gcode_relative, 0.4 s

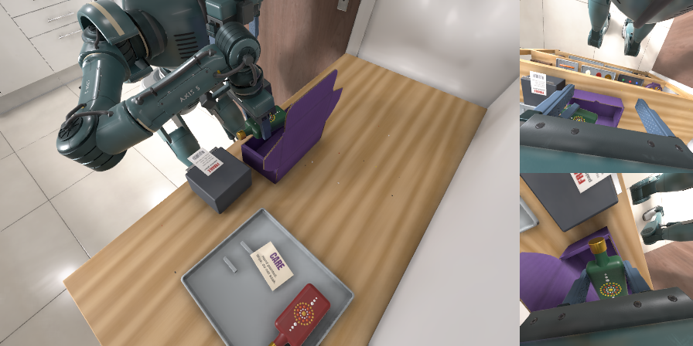R 430 -113 131, 4 19 -98, -97 23 1, 58. L 291 -31 230, 0 0 -100, 0 100 0, 110. Base. Camera 712 -426 545, -37 42 -83, 75 66 -1

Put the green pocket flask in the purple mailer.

T1 G91 G1 X17.7 Y52.9 Z-21.4 A1.0 B-0.6 C10.7 S46.5
